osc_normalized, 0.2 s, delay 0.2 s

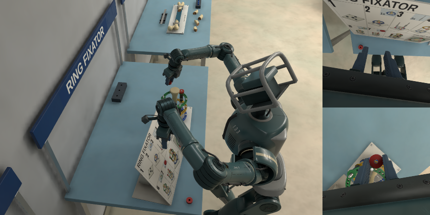R 483 -368 204, 23 -14 -96, -55 -83 -2, 28. L 411 159 302, 0 1 -100, -16 -99 -1, 36. Base. Camera 270 914 1245, 15 -71 -69, -98 -18 -3

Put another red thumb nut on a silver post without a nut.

[0.035, 0.195, 0.055, -0.019, -0.042, 0.257, 1.00, 0.000, 0.000, 0.000, 0.000, 0.000, 0.000, 0.35, 0.000, 0.000, 0.000]
